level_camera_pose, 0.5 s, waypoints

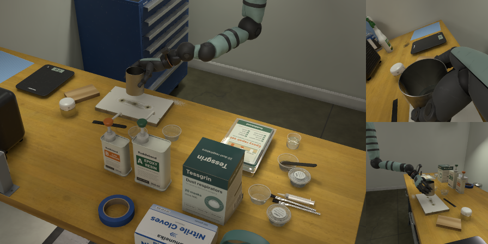R -184 965 1511, -58 56 -59, -70 2 71, 62, tips 15 10 124, 24 86 126, 5 89 125, -15 89 122, -35 81 109. Base. Camera 1093, 1 61 79, 100 -1 0
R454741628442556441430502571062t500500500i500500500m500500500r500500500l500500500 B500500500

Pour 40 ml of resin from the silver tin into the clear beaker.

R454741628442556441430502571047t503543488i499483499m500478497r500494500l501500500 B521370501
